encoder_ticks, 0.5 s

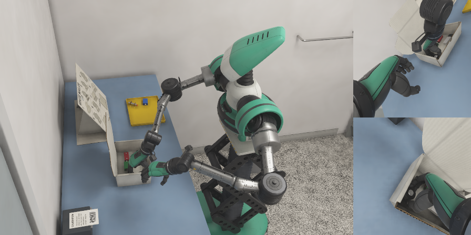R joints 77 7 -91 74 49 -75 76, 522 74 872, -20 2 -98, 98 -5 -20, 31, tips 16 25 124, 24 73 125, 6 69 124, -10 43 56, -22 42 50. L joints 34 75 -33 119 76 -48 3, 480 235 1001, 14 -10 -99, -81 56 -17, 52, tips 15 -13 124, 21 -80 125, 4 -80 125, -13 -81 121, -28 -83 109. Torso joints 302. Base. Camera 659 1248 2150, -20 -76 -62, -97 23 3
2919,2131,1013,2890,2610,1199,2912,31,16,25,124,24,73,125,6,69,124,-10,43,56,-22,42,50,2437,2898,1669,3404,2908,1503,2080,52,15,-13,124,21,-80,125,4,-80,125,-13,-81,121,-28,-83,109,302,0,0,2048

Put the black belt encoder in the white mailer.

2919,2131,1013,2889,2611,1200,2911,38,15,22,124,25,78,125,6,73,124,-10,44,56,-22,42,50,2438,2896,1669,3404,2908,1502,2080,52,15,-13,124,21,-80,125,4,-80,125,-13,-81,121,-28,-83,109,302,0,0,2048
